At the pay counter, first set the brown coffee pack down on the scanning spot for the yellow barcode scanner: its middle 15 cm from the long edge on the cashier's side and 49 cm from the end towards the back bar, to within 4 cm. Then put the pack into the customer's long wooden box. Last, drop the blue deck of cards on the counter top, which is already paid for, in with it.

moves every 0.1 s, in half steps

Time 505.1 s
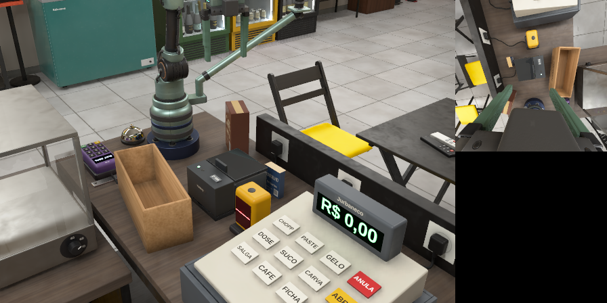C529 R499594528500600500406500465080

hold
R502506507
R504514519500502500500
R507526539502504501500
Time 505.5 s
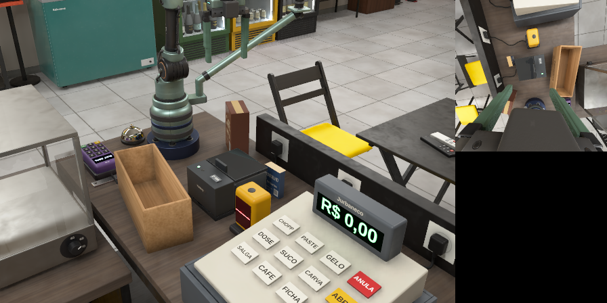C529 R499596530500600500406500466080

R508538557
R512550571503504503500
R514558582503506503500
R516562587503508503500
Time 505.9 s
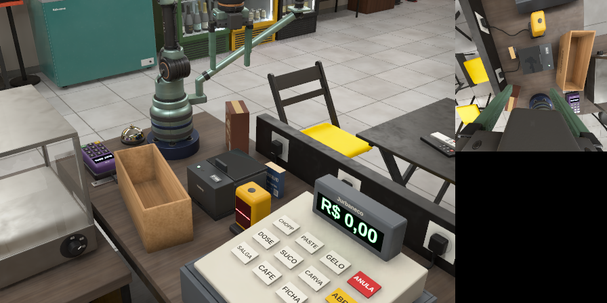C529 R502607546499600502405499469080

R515564589503506503500
R515564589502506505500
R513564589502506505500
R513564589500508504500
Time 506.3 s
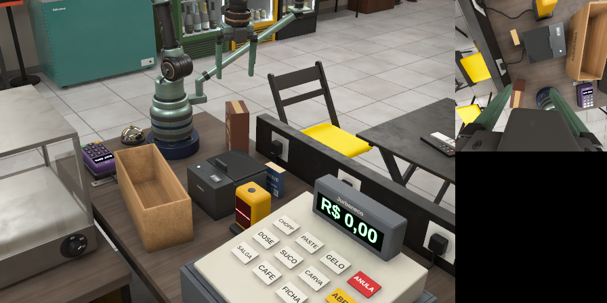C529 R505621565496600503404497474080

R514564587500508504500
R515564585500506506500
R513566584500506506500
R512568582498506506500
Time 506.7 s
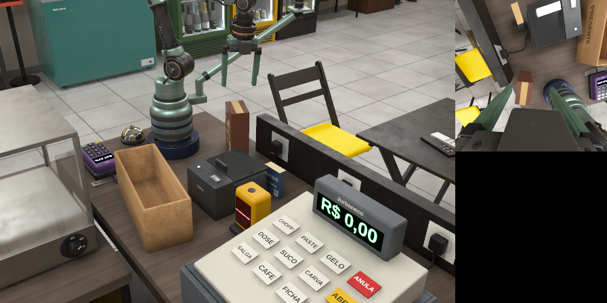C529 R508635584492600503403493478080

R511572577498506506500
R511570568497506503500
R507566556497504503500
R504554536
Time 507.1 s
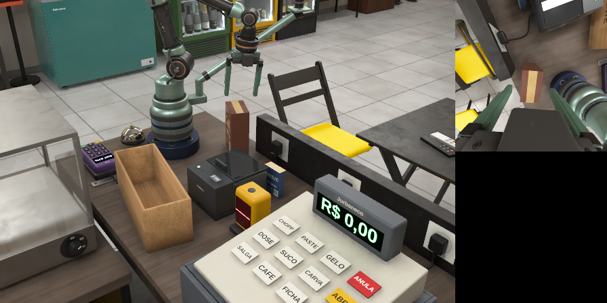C529 R510649598489599502402490482080

R503542516499502502500
R500526504
hold
hold
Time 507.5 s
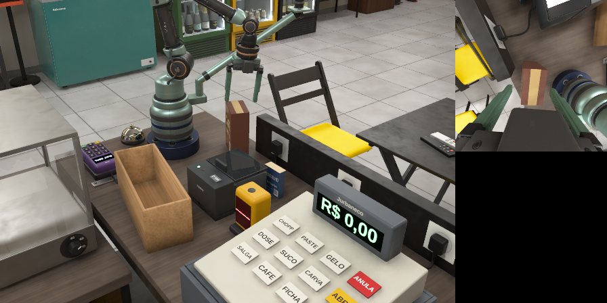C529 R510653599489599501402489483080

hold
hold
R497512497
R491526495501500503500
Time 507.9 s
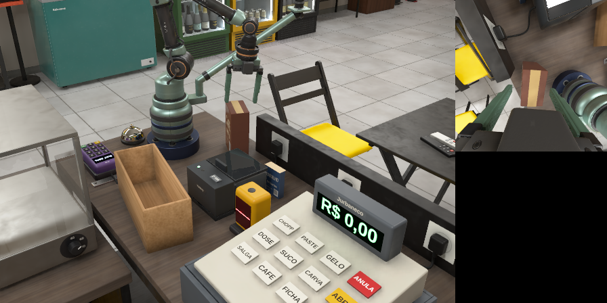C529 R509655599489599502402489483080

R489542496
R490554498501500503500
R491558501
R493552502
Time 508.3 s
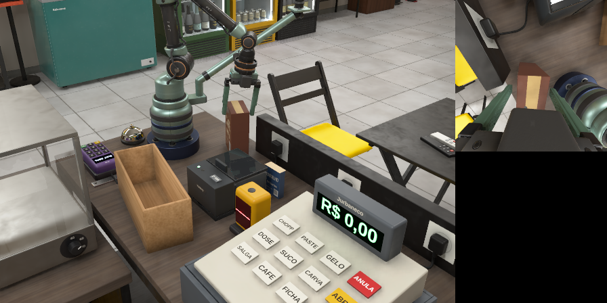C529 R507665598487599502402487483080

R496538500
R497526501
R498514499
hold
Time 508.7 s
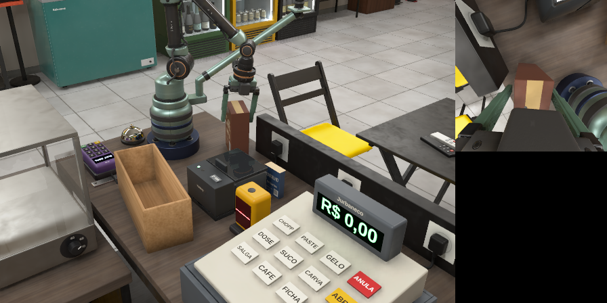C529 R506670598487599502402488483080

R500500500
hold
R500500500500500500460
R500500500500500500460
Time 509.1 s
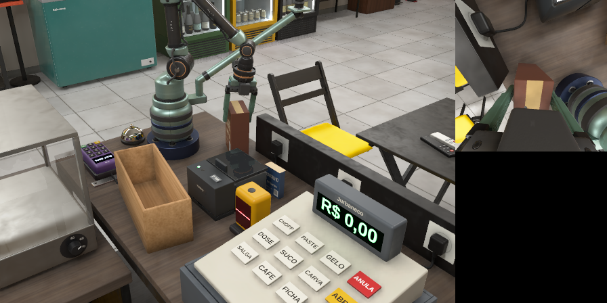C529 R506670598487599502402488483065

R500500500500500500460
R500500500500500500490
R499498502500500500490
R501488503500500500490
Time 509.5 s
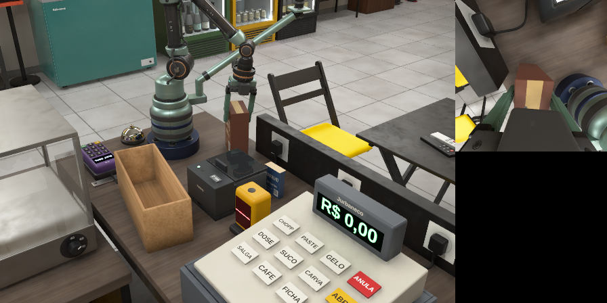C529 R506670598488599502402488482064

R501476503
R499460502499500502490
R500448500501500503490
R500434500499500502490
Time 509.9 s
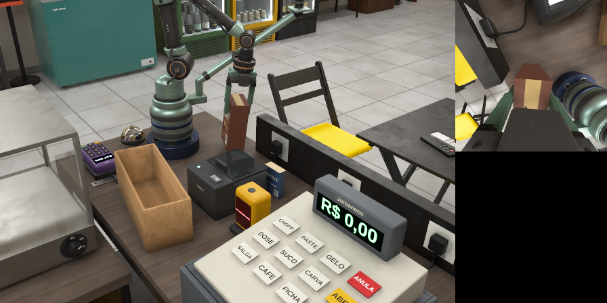C529 R506662598487599502402488482060

R500430500500500500490
R500440500
R500456500
R500476500
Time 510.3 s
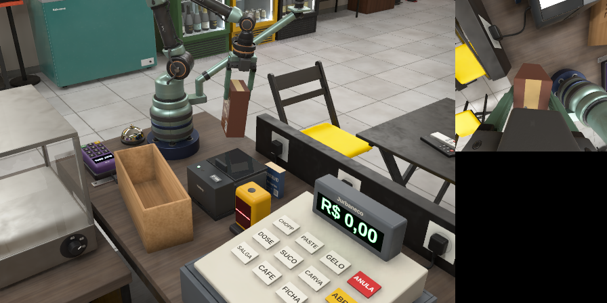C529 R507651599487599502402488483060

R500490500
hold
hold
R497484490
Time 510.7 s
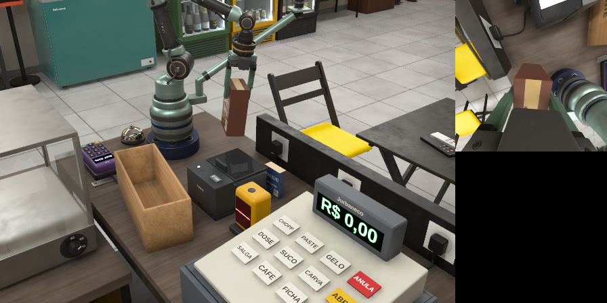C529 R506650599487599502402488482060

R494470481501500498500
R488460457501500496500
R483456438502500494500
R477452419503502493500
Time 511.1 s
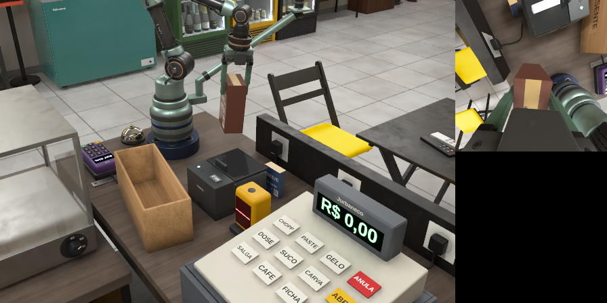C529 R504642588491599503402491482060

R473452408503502493500
R471456401502500494500
R471458401501500496500
R472460399501500496500
